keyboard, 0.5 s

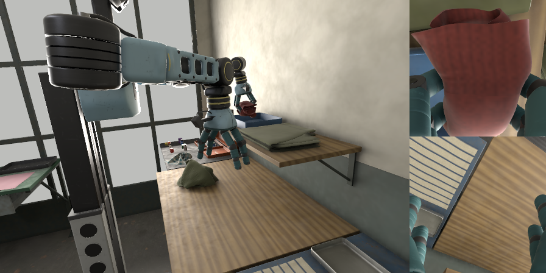R 31 207 556, 0 100 0, -72 0 70, 112, tips 19 -66 131, 19 66 131, -19 66 131, -19 -66 131. L 191 162 1073, 15 99 4, -98 15 -12, 19, tips 19 18 131, 19 -17 131, -19 -19 131, -19 18 131. Base. Camera 589, -2 25 97, 100 8 0

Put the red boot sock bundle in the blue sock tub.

L> x1 B 14 16 0.0
